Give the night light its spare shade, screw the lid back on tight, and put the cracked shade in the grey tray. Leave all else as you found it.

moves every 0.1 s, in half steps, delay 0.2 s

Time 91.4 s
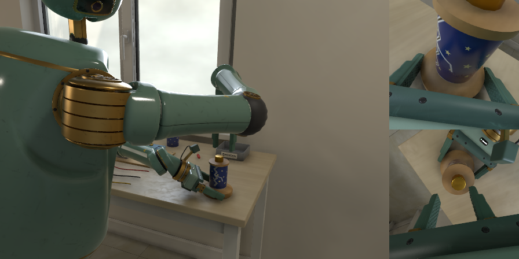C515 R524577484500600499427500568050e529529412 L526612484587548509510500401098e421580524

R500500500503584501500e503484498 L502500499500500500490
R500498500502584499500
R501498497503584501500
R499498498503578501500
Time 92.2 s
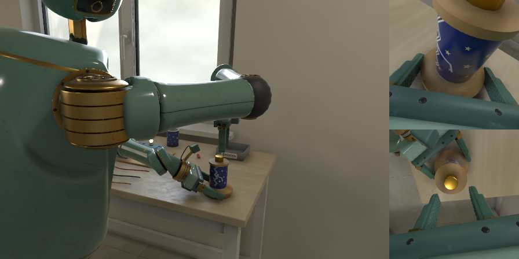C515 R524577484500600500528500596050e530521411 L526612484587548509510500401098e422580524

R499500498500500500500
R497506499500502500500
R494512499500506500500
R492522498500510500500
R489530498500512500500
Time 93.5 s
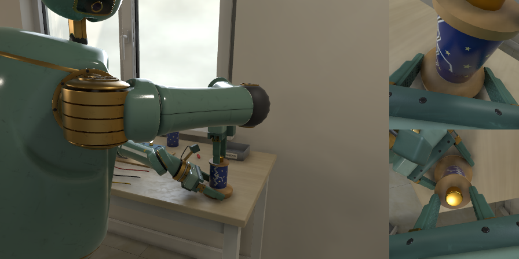C515 R521587484500600500537500593050e530526411 L526612484587548509510500401098e422580524

R499500498500500500460
R500498500500500500464
hold
R499498498500492500500
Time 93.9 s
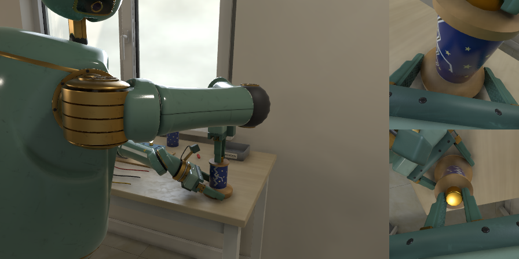C515 R521587484500600500537500593027e530526411 L526612484587549509510500401098e422580524

R499498498500452500500
R499498498497412499500e497528499
R499500498497394499500
R499500498497390499500
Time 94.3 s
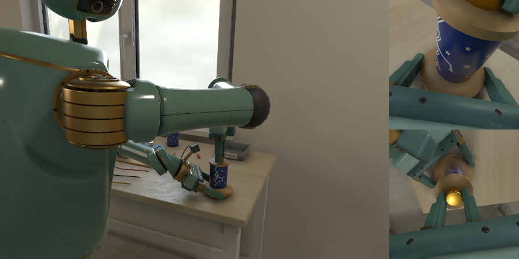C515 R521587484500600500513500599027e530529411 L526612484587548509510500401098e422580525

R499500498497390499500
R498500497494390499500 L500500500
R498500497494390499500
R499500496496390498500
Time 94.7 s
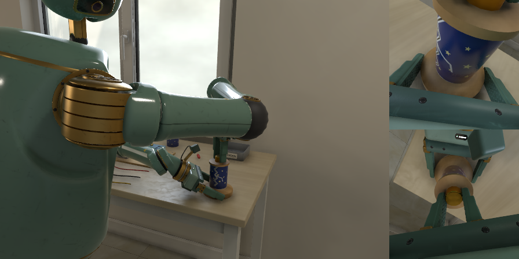C515 R521587484499600501436499577027e529535411 L526612484587548509510500400098e422580524

R499500496496390498500e491530504 L500500500500500500500
R501502497496390498500
R501502497496390498500
R502502496496390498500
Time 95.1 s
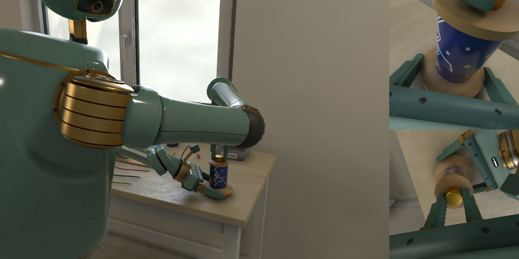C515 R521586484499600501400499503027e527540412 L526612484587548509510501400098e422580525

R502502496496390498500
R502502496496390498500e488526503
R502502496498390497500
R502502496496390498500
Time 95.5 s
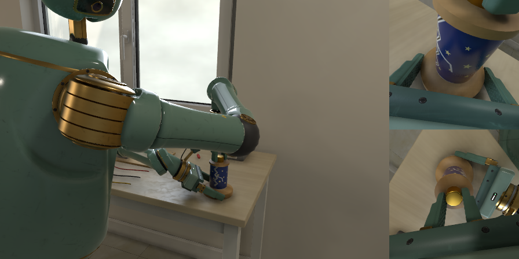C515 R521586484499600500431500428027e525545413 L526612484587548508510500400098e422580525

R502502496496390498500
R502502496497390499500e484526506
R503502498497390499500e491514504
R502502499497390499500
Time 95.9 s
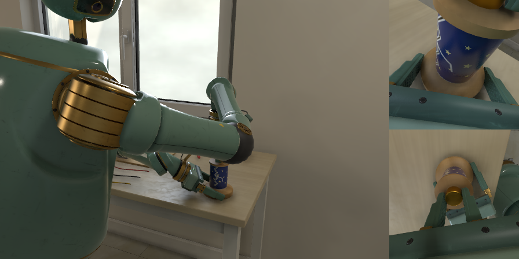C515 R521586484500600501507501400027e522550414 L526612484587548509510500400098e422580525

R502502499496390498500e498500501
R502502499496390498500
R502502499497390499500e502498499
R502502499497390499500
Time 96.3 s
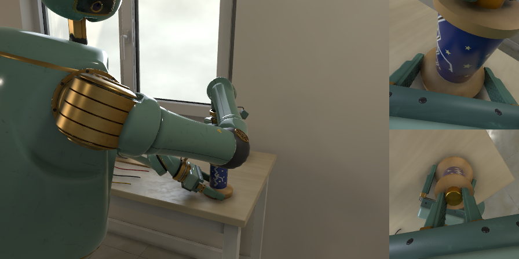C515 R521586484500600501579501439027e521551414 L526612484587548509510500400098e422580524

R500502500496390498500e498500501
R500502500496398498500
R500502500499436498500
hold
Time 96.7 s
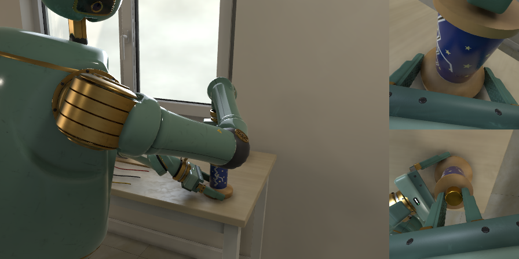C515 R521586484500600500599500517027e521551414 L526612484587548509510500400098e422581524

hold
hold
R498502501502546499513
R498502501502594499500
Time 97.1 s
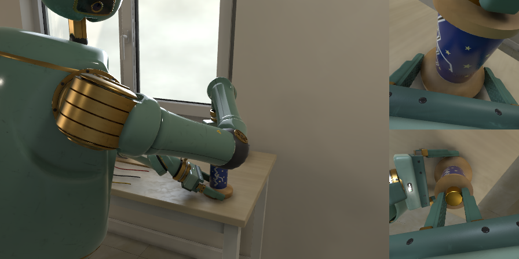C515 R521586484500600500594500535027e521551414 L526612484587548509510500400098e422581524

R500500500502610499500
R500498500503610501500
R500498500504610499500
R500498500502610499500
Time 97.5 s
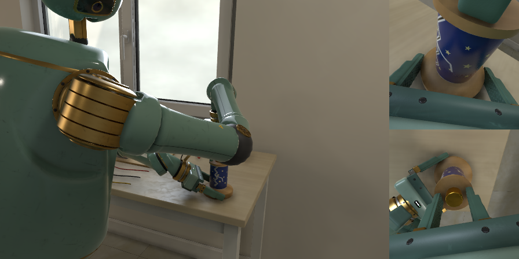C515 R521587484500600500595500470040e524547413 L526612484587548509510500400098e422581524

R500496500503610501500e509480499
R500498500503610501500
R499498498503608501500
R499498498502608499500
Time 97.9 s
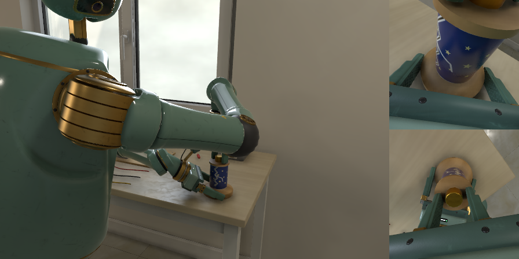C515 R521587484500600500541500409040e526542412 L526612484587548509510500400098e422580524

R500498500503610501500
R500498500503610501500
R500498500501610502500
R498498501501610502500
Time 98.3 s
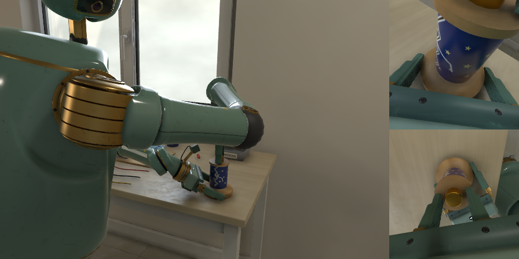C515 R521587484500600500460500408040e528536411 L526612484587548509510500400098e422580524

R498498501503608501500
R499498498503608501500
R499500498503610501500
R500498500503610501500
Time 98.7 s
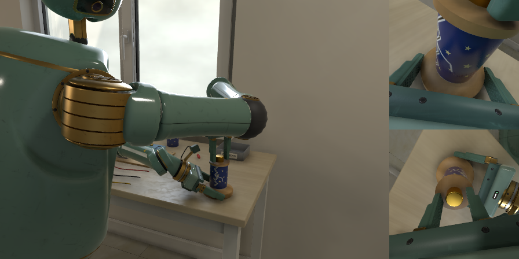C515 R521587484500600500409500458040e529532412 L526612484587548509510500400098e422580524

R500498500503608501500
R500498500501608502500
R498498501501610502500
R498498501503610501500
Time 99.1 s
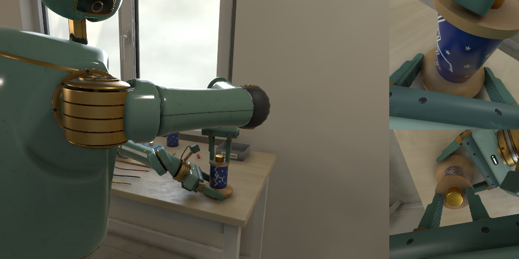C515 R521587484500600500413500549040e530524412 L526612484587548509510500400098e422580524

R500498500503608501500
R499498498503608501500
R499498498503610501500
R498498501503602501500
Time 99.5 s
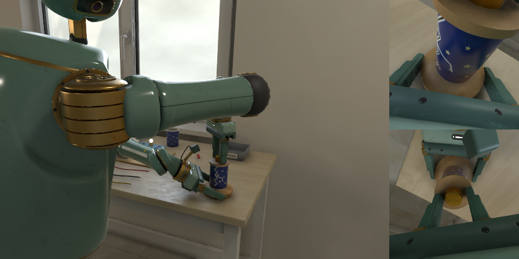C515 R521587484500600500478500598040e529518412 L526612484587548509510500400098e422580524

R498498501501562502500
R500500500500514500460
R502500499500456500500
R499500498500412500500
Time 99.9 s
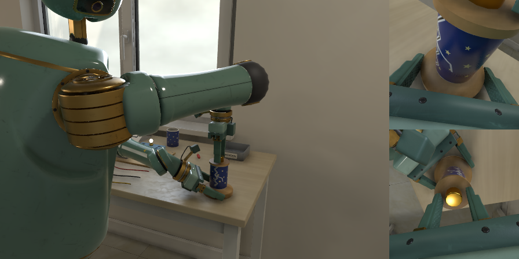C515 R521587484500600500536500593040e528515413 L526612484587548509510500400098e422580524

R500500500499394498500
R500500500497388499500
R500500500497388499500
R500500500497390499500
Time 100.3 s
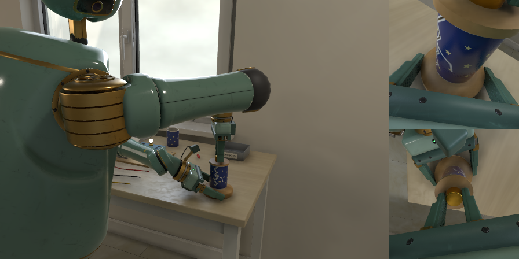C515 R521587484500600500473500596027e530520412 L526612484587548509510500400098e422580525

R500500500497392499500
R500500500498392497500
R500500500498390497500
R502500499496390498500
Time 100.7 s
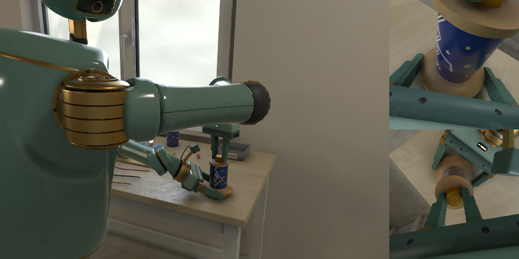C515 R521586484499600500410499544027e530527411 L526612484587548509510500400098e422580524

R499500498496390498500
R499502498499390498500
R499502498499390498500
R499502498497390499500e493534500
